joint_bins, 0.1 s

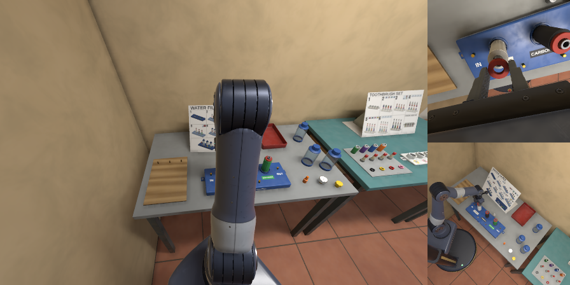R joints 41 29 94 0 58 -8, 375 -272 160, -1 0 -100, -53 -85 0, 35. Torso joints 527. Base. Camera 6 101 731, 58 -46 -67, -63 -78 0

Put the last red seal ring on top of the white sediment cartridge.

128 130 128 128 126 128 0 128 128 128 128
